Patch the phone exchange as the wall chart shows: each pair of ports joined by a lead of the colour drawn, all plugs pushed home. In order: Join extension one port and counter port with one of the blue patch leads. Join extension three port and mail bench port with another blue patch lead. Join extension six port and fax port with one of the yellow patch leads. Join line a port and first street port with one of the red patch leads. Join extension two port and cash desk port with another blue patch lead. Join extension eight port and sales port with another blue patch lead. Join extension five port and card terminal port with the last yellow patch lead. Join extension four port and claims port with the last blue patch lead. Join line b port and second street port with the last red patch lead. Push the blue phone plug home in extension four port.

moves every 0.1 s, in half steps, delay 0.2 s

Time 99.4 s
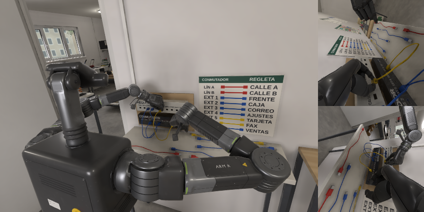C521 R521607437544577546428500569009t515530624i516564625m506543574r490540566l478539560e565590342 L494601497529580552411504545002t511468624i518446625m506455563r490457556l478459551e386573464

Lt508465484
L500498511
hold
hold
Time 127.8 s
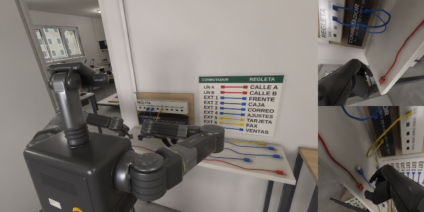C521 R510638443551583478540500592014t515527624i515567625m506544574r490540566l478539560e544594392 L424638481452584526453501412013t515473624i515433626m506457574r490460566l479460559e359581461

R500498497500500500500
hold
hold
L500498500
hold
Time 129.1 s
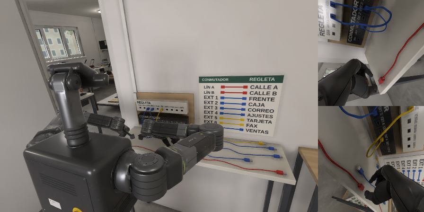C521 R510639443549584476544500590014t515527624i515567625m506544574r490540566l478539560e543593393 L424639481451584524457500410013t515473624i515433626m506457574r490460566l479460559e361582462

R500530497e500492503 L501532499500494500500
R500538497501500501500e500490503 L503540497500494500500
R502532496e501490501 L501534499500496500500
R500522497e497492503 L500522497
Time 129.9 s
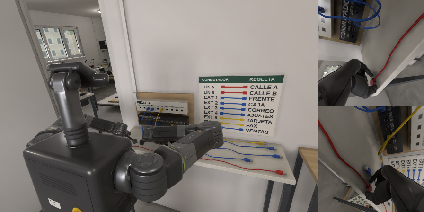C521 R510648442549584476544500590014t514527624i515567625m506544574r490540566l478539560e543590393 L425647481450584522461501408013t515473624i515432626m506457574r490460566l479460559e364587462

Rt502500500
Rt502505500i501496500 Lt501496500i501506500
Ri501491500
Li501506500
Rt501505500i501494500e501490501 Lt501496500i501508499
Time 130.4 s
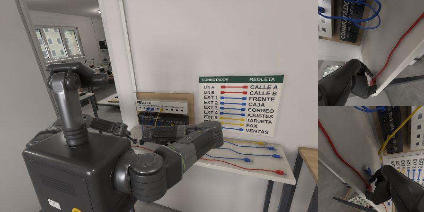C521 R510648442549584476544499590013t514527624i515567625m506544574r490540566l478539560e543590393 L425647481450584522461501408013t514473624i515433626m506457574r490460566l479460559e364587462

Rt501504500i501493499 L497502497t500496500i501508499
R499504493t501504500e500484503 Lt500496500
R497498494t501506498i502490497l501500499e500478503 L499494496i500503499
R496486496t503521492i505476490m500500497r500500498l501501498e494476506 L500484494t501489497i502513496m500500499r500500498
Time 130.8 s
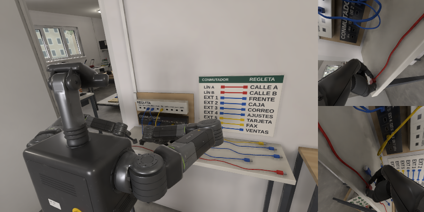C521 R510647443549584477544499590006t514533624i515564626m506544574r490540566l478539560e543589394 L425647481450584522461501408006t515468624i515438626m506456574r490460566l479460559e364587462

R494470494499498501500t503524490i505474489r500500497l501501497e497464503 L500466492500502500500t503479492i504522491m500500497r500500497l500500497
R492452491500494500500t502519493i501480492m500500497e500446500 L502450487500506500500t502485494i503516494
R488442487499484499500t504513496i497487495m501500497r500500497l501500497e499430496 L502442484501516501500t501490497i502510497m500500497r500500497l501500497
R486442486500468497500t506513496i501487496m501500497r500500497e506432483 L503444486503530503500t501491497m500500497r500500497l501499498
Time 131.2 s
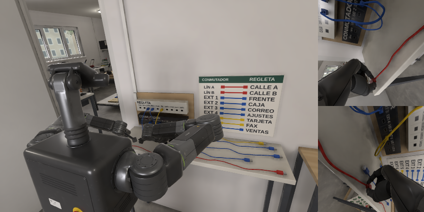C521 R510645442549584476544500590000t514536623i522558625m506544572r490540564l479539558e542583395 L425645481450584522461500408002t515466624i516442625m506456573r490460565l479460558e363585462

R486450488499450496500t506512496i501488496m500500497l500500498e519444468 L504450490503546503500m500500497l501499498
R489458491499436496500t504512496i500488496m500500497r500500497l500500498 L507458493503562503500m500500497r500500497l500500498
R484460498500428494500m500500497l500500498 L510460499504570504500t501489497i501512496m500500497l500500498
R476458504502424493500t501514495i501486495m500500497r500501497l500501498e540484440 L508458500507574504500t502487496i502514495m500500497r500499497l500500498
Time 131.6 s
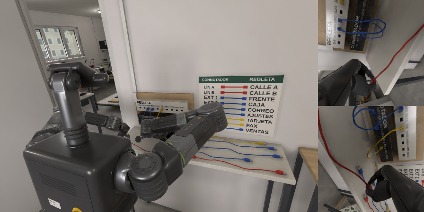C521 R507633441555583490518500598002t516535624i517559626m506544568r490540561l479540555e544570391 L426633479456583535439501421002t515466624i516441626m506456569r490460561l479460555e358579461

R462454509502422493500t501516494i503484494m500500497l500501498 L507454496507576504500t502485495i502515494m500500497l500499498
R449448516502422493500t501517493i503483493r500501498 L506448494507578502500t503483494i503516493m500500497r500499498l500499498
R436454522504422493500t502519493i504481492m500501498r500501499l500501498 L509454497507578502500t503481493i503518493r500499498
R427466531504424496500t502521492i504479491r500501499 L513462507508578500500t502480492i503518492m500499498l500499499
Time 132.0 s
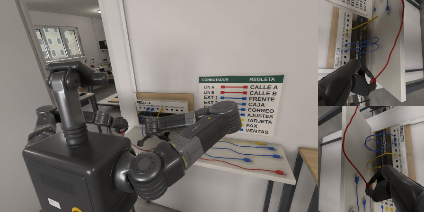C521 R502626443558580517472500596002t516535624i516559625m507544565r490541558l478540553e551566380 L428625479474580554410500456002t515466624i516442625m506456566r490460558l479459552e341575453

R424486536503428497500t502523491i503478490r500501499l500501499e499494501 L519478520507572499500t503478491i504521491r500499499e468500472
R425504541501436499500i501477490r499501499e491498517 L529496533506564497500r500498499e488494490
R433518539501444501500t504522491i497476489r499501499e485506528 L536510546506554497500i504522490
R448520533501458501500t509520492i495477489 L540516559506542497500
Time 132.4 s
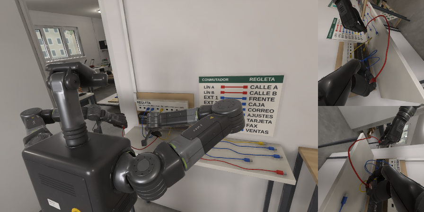C521 R485619451542577549423501564000t513537623i525557625m507545563r490542556l478542551e553563377 L433618482509576564401500513002t515465624i516442625m506455563r490458556l478458551e329574445

R466518522500472503500t511519493i499478490r500501500 L541526566501530499500
R481510509500484503500t511517494i500480492 L542532570501516499500r499500500
R494502503t507510497i499489496m500500499 L542530570
Rt503506498i498493497 L539528565
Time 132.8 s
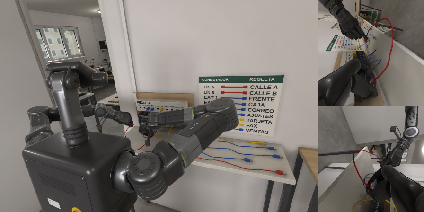C521 R475623457527577558409500542001t515536624i519559626m507545563r490543556l478542551e550564382 L441623494527575561408501539001t514464623i520442625m506455563r490457556l478458551e334574449

R500498497500500500500t499505498i500494498 L534522556
Rt498506498m500500501 L526518542t506480492
Rt498509497i501491497 L518510527t507482493i499521491
Rt499511497i502489497 L510504513t507484494i499518492
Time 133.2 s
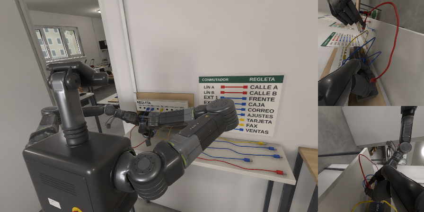C521 R475623457526577559408500540003t519535624i516560625m507545562r490543556l478542551e550564382 L448628506527575561408501540001t513464623i521442625m506455563r490457556l478458551e345578456

Ri502488496 L504500504t506491497i497512495
L501498499t505492498i496510496
Li498510497
Lt501489497i500509497
